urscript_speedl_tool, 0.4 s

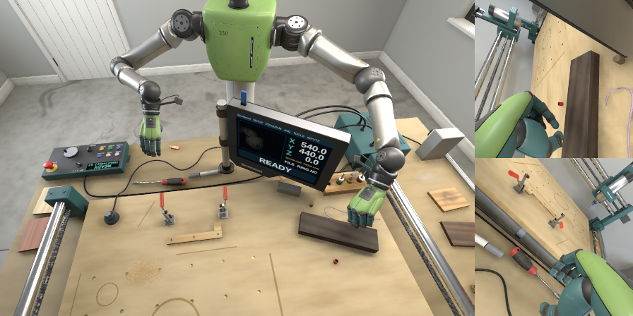R -323 742 629, -14 99 -7, 12 -5 -99, 46, tips 15 16 124, 21 77 125, 4 77 125, -12 78 122, -27 80 110. L 380 736 304, 19 88 -43, 86 6 50, 0, tips 16 -36 122, 17 -56 122, 7 -43 72, -10 -41 65, -21 -40 59. Camera 884, -1 79 61, 100 1 0

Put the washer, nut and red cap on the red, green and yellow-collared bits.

speedl(in_tool([0.000, 0.000, 0.000, 0.00, 0.00, 0.00]), a=5) # right
rq_move(132) # right
set_thumb([0.000, 0.000, 0.000]) # right
set_index([0.000, 0.000, 0.000]) # right
set_middle([0.000, 0.000, 0.000]) # right
set_ring([0.000, 0.000, 0.000]) # right
set_little([0.000, 0.000, 0.000]) # right
speedl(in_tool([-0.032, -0.139, 0.058, 0.13, -0.32, 0.32]), a=5) # left
rq_move(226) # left
set_thumb([-0.002, 0.018, 0.008]) # left
set_index([-0.004, -0.021, 0.007]) # left
set_middle([0.000, 0.000, 0.004]) # left
set_ring([0.000, 0.001, 0.005]) # left
set_little([-0.001, 0.002, 0.003]) # left
